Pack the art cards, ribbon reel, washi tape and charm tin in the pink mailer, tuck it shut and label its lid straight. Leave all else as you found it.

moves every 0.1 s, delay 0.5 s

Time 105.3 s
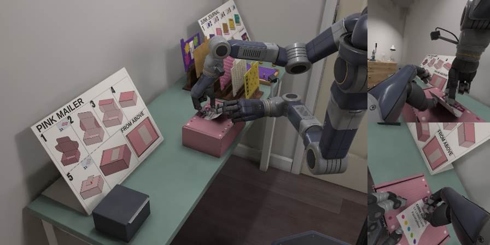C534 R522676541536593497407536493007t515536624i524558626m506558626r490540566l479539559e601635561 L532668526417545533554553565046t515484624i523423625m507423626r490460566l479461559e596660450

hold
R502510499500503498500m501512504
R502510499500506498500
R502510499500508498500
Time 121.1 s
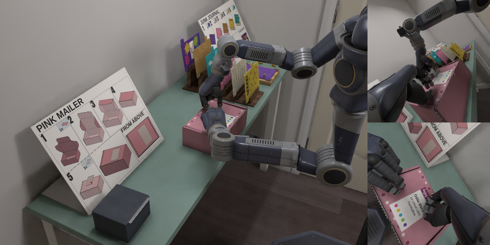C534 R527677545536593493407536505004t515536624i523555624m506555624r490540566l479539559e605639561 L525677516496575566505566425006t515462623i523441626m506441626r490460566l479461559e598661443

R517505484 Lt498538503
R522505485
R524505486i500504501m500503501
R523504487i500503501 Lt498538502
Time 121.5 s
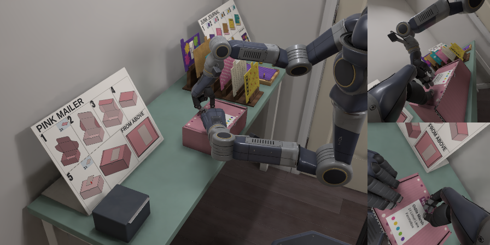C534 R521676540535593493407536505006t515536624i524557626m506557626r490540566l479539559e601637558 L525677516496575566505566425006t515462623i523441626m506441626r490460566l479461559e598661443

R522504487i500501501m500501500 Lt498537502
R521504488 Lt498536502
R516504491i500499500m500499499
R511503494 Lt498536503
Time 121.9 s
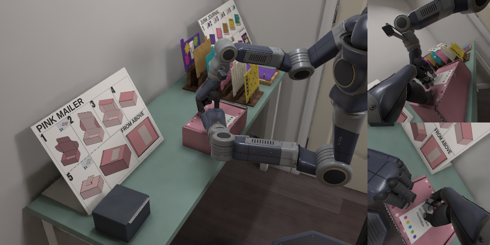C534 R527676533534594493406535505010t515536624i525561626m507560627r490540566l479539559e606642557 L525677516496575566505566425006t516462624i523441626m506441626r490460566l479461559e598661443

R506502497i500499500m500498500 Lt498536503
Rm500498500
R501502499m500498499
Ri500500499m500498499
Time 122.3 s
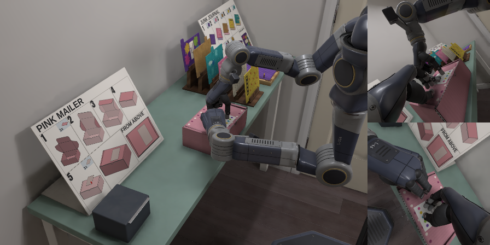C534 R536676528535594493406535505009t515536624i524560627m507561627r490540566l479539559e611646556 L525677516496575566505566425005t516461623i523441626m506441626r490460566l479461559e598661443

R501501500 L501511499
R501497500 L501507499
R500491500 L502500499t497537503
R499482500i500499500 L502489496
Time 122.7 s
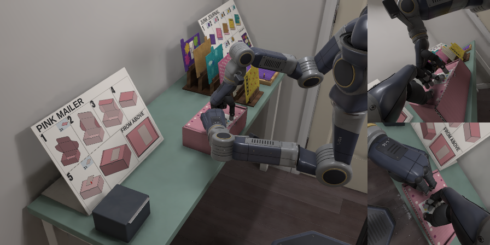C534 R537677527535593493407536505007t515536624i524558626m507558626r490540566l479539559e612647555 L525677516496575566505566425005t516461623i523441626m506441626r490460566l479461559e598661443

R500475503500501501500 L502478493
R498475514502503504500 L503468488t498520500
R497479526503506507500 L505462484t500498501
R496479535503507509500 L506469486t501476500
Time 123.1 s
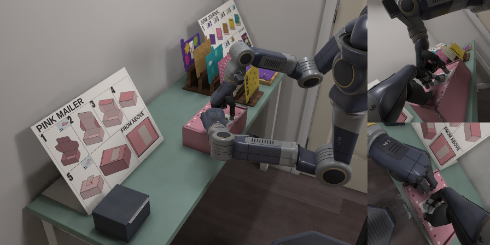C534 R538675528536593493407536505007t515536624i524558625m507557625r490540566l479539559e612646556 L525676517496576565505566425011t516467624i523441626m506441626r490460566l479461559e598661443

R496478539504508510500 L505480492t502472499
R495478537504508510500 L503490497t501477498
R496481533503507509500
R497486524503505506500 Lt500495499
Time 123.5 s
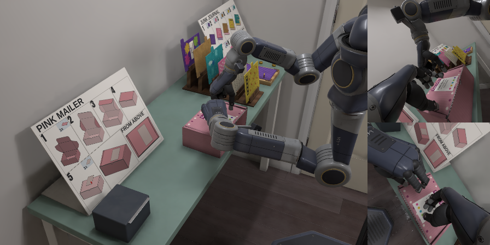C534 R536665533530595494405531510006t515536624i524557625m507557625r490540566l479539559e611644558 L526663511496576564505564424039t513495626i523441626m506441626r490460566l479461559e598661443

R499491514502503503500
R500496506501501502500
hold
hold
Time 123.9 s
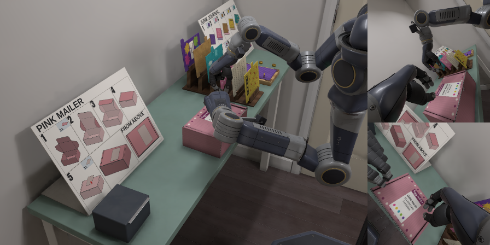C534 R534656550515599496404516523006t515536624i524557625m507557625r490540566l479539559e614644563 L527658509496576564505564424011t515467625i523441626m506441626r490460566l479461559e598661444

hold
hold
hold
R501501499 L501499499
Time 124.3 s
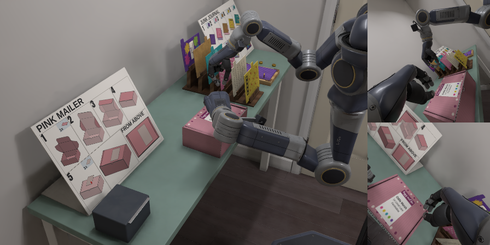C534 R533654554512599498404512525006t515536624i524557625m507557625r490540566l479539559e615644564 L527658509496576564505565424009t515465625i523441626m506441626r490460566l479461559e598661444

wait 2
L501500499
hold
R502498499t500496500i500504500m500504500 L502499499t500504500i500496500m500497500
R505494497t500487500i500513500m500513500e499497504 L503495495t500512500i500488500m500488500
R509488494t500480500i500520500m500520500 L504490490t500520500i500482500m500481500
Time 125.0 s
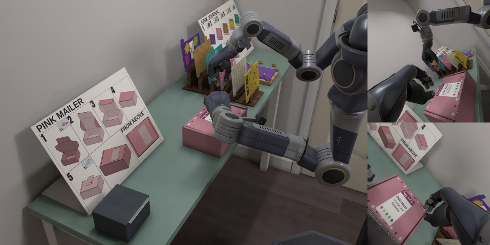C534 R533654554512599498404512525006t515536624i524557625m507557625r490540566l479539559e615644563 L527658509496576564505565424009t515465625i523441626m506441626r490460566l479461559e598661444

R517478490t500477500i500522500m500521500 L505481481t500522500i500479500m500479500
R523470487i500516500m500516500 L507474474i500485500m500485500e496499509
R525467485 L508472472e493499513
R524468485 L508473474e490498516
R519475489500500499500 L506479479
R512484493 L504486487
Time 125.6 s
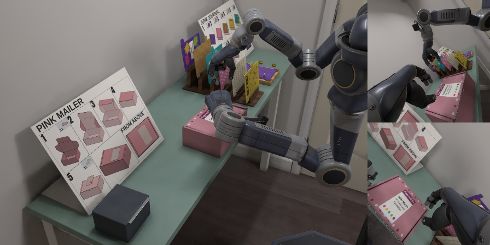C534 R537649551512599498404512525042t515518625i524576625m507576625r490540566l479539559e615643565 L528653505496576564505565424044t515482625i523424626m506423626r490460566l479461559e598661443

R506492496 L503493494
L502498498
hold
hold
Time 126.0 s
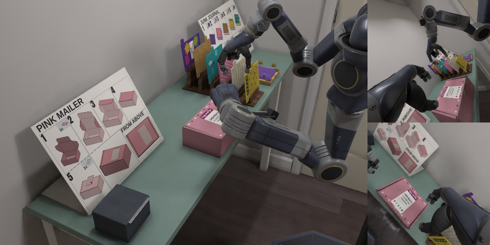C534 R546636546511599498404511525060t515509624i524584625m507584625r490540566l479539559e611640566 L531642494496576564505565424060t515491625i523416626m506416626r490460566l479461559e594660448

hold
hold
hold
hold
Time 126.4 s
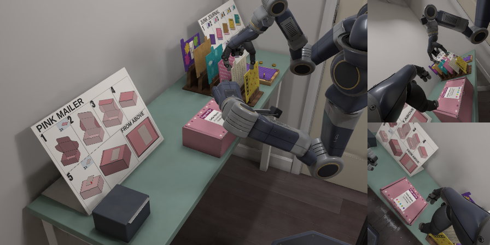C534 R548634545512599498404512525060t515509624i524584625m507584625r490540566l479539559e609639566 L531640492496576564505565424060t515491625i523416626m506416626r490460566l479461559e593660450

hold
hold
hold
hold
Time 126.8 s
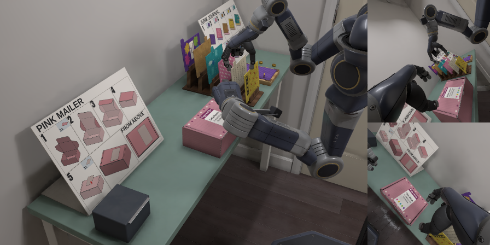C534 R548634545512599498404512525060t515509624i524584625m507584625r490540566l479539559e609639566 L531640492496576564505565424060t515491625i523416626m506416626r490460566l479461559e593660450

hold
hold
hold
hold
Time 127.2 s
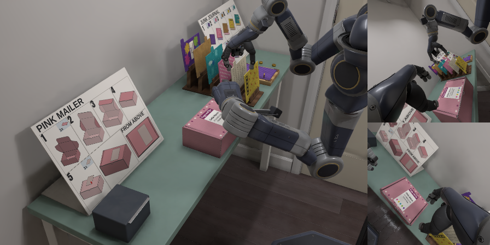C534 R548634545512599498404512525060t515509624i524584625m507584625r490540566l479539559e609639566 L531640492496576564505565424060t515491625i523416626m506416626r490460566l479461559e593660450

done
